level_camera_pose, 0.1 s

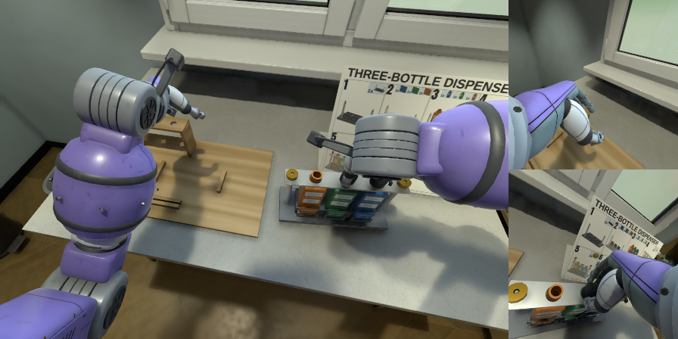R 201 406 280, 0 100 1, 57 -1 83, 28, tips 15 24 124, 25 66 125, 6 68 126, -10 43 55. L -133 327 397, 47 78 42, 67 0 -74, 27, tips 15 -18 124, 15 -76 126, 7 -44 74, -10 -40 66. Base. Head 3 54. Camera 570, 0 81 58, 100 0 0
R550602320500600501557499583028t500500500i500500500m500500500r500500500 L467582349547578542567500426027t500500500i500500500m500500500r500500500 B500500500 E500500

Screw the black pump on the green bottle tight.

R551598320501600499558500582033t500497500i500503500m500503500 Lr500500499 E500499
